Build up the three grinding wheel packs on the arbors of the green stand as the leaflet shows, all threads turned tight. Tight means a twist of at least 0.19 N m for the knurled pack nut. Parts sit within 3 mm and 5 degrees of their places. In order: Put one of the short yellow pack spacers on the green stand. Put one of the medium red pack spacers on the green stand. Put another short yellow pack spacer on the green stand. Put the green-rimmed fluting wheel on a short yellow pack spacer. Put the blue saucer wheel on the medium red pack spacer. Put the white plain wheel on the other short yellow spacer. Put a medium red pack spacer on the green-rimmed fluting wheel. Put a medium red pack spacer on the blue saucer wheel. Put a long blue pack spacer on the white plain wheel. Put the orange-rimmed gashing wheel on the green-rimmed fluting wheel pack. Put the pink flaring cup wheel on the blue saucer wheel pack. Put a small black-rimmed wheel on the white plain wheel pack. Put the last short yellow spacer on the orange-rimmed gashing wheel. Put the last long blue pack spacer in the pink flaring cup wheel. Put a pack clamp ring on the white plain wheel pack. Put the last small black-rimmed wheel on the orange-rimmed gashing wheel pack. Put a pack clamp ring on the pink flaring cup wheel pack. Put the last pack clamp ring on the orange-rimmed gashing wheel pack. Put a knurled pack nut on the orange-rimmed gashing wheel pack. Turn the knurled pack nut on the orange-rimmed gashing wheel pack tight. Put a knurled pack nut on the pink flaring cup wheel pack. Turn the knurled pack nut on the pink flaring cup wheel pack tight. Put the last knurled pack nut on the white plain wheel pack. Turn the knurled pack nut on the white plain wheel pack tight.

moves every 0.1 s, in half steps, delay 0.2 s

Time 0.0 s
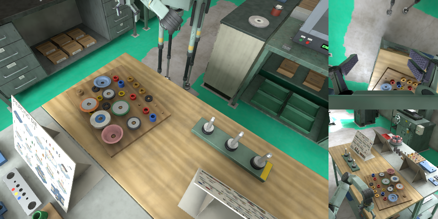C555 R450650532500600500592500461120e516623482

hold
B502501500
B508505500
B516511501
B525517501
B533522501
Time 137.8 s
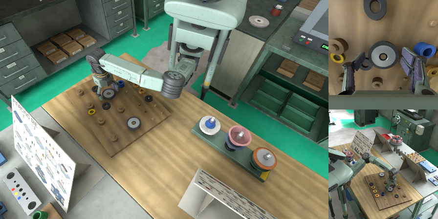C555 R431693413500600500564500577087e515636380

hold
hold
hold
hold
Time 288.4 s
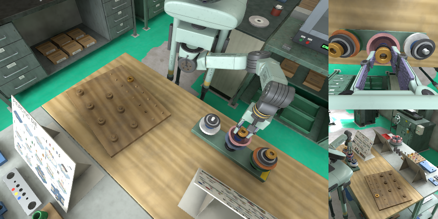C555 R592660340500600501426500568038e618634418

R498500500500608500500e500496504
R498500500500604500500
R498500500500606500500e501508494
R498500500500606500500e500498502
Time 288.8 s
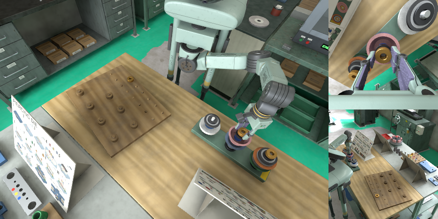C555 R592660339500600500496500600038e618633419

R498500500500608502500
R498500502500606500500e500500500
R498500502500602500500e499492506
R498500502500606500500
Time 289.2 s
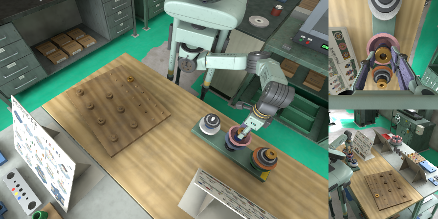C555 R592660339500600500568500573038e618634418

R498500502500606500500
R500500502500602500500
R500500502500570500500
R500500502500526500500
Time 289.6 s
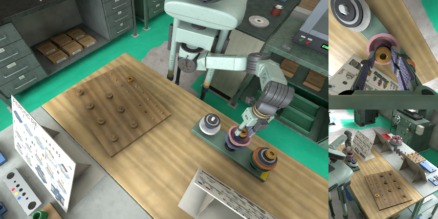C555 R592660339500600500600500503038e619635418

hold
hold
R500500502500500500510
hold
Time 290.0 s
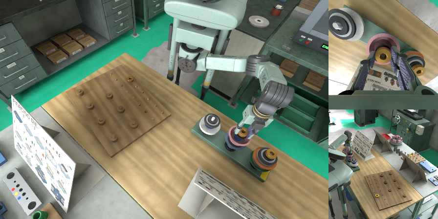C555 R592660339500600500598500482038e619637417

hold
hold
R500500500502484500500
R500500500502444500500
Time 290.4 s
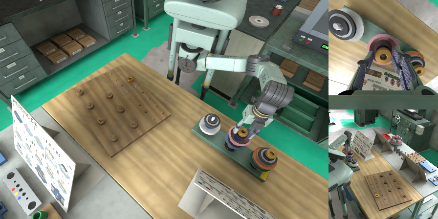C555 R592660340500600500598500482049e619637417

R500500500500408500500e496476514
R500500500498398500500
R500498500500398500500
R500498500500394500500e497488506
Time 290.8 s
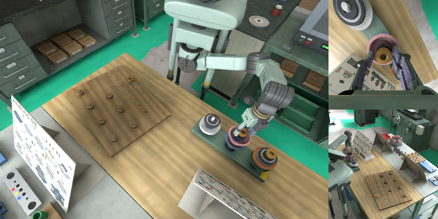C555 R592660340500600500596500529049e618635418

R500500500500394500500e500500502
R500500500500396500500e502504500
R500500500500396500500e500502500
R500500500500398500500e500498502
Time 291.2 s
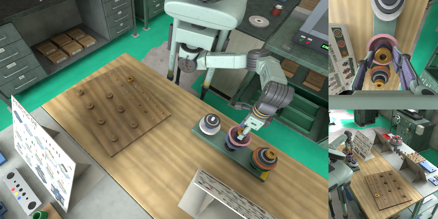C555 R592660340500600500547500588049e618632419

R500500500500398500500e500500500
R500500500500394500500e502502500
R500500500500394500500e500502500
R500500500500394500500e500498502
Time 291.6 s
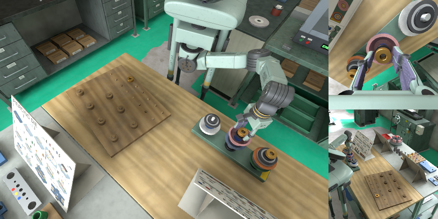C555 R592660340500600500472500596049e618632419

R500500500500396500500e500500500
R500500500500396500500e500502498
R500500500500394500500e500502498
R500500500500394500500e500498500
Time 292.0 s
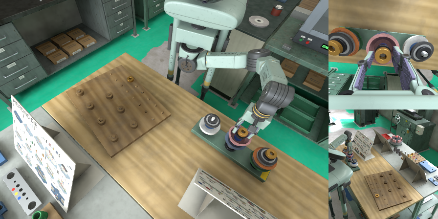C555 R592660340500600500412500548049e618632419

R500500500500396500500e500500500
R500500500500396500500e500502498
R500500500500398500500e500500498
R500500500500396500500e500498500
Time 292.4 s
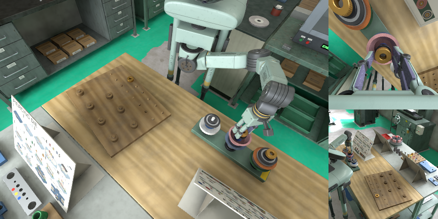C555 R592660340500600500404500471049e618632419

R500500500500396500500e500500500
R500500500500396500500e500502498
R500500500500394500500e500500498
R500500500500394500500e498498498
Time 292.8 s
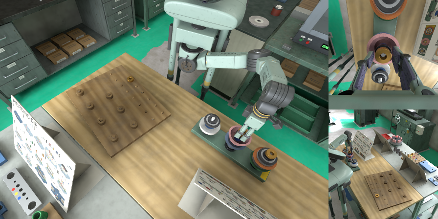C555 R592660340500600500452500412049e618632419

R500500500500394500500e500500500
R500500500500396500500e500502498
R500500500500408500478
R500502500500440502500
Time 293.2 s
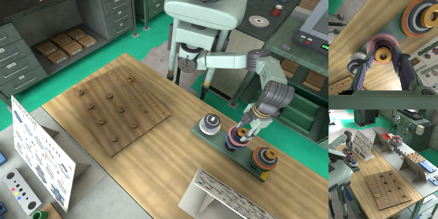C555 R592660340500600500529500404049e618632419

R500500500500472500500
R500500500500496500500
R500500500500524500500
R500500500500564500500
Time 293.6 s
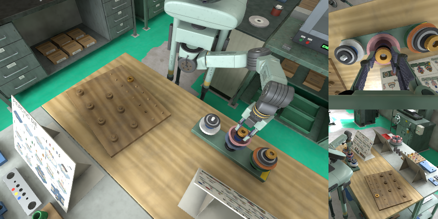C555 R592660340500600500563500422039e618631420

R500500500500594500500
R500500500500606500500e500506496
R500500500500608500500
R500500500500606500500e500498502
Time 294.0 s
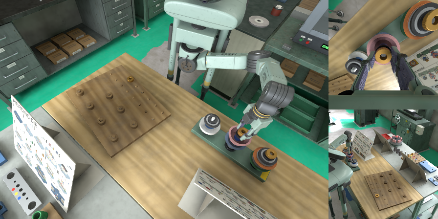C555 R592660340500600500516500401038e618633419

R500500500500604500500e498494500
R500500500500606500500
R498500500500608500500e498496500
R498500500500608500500
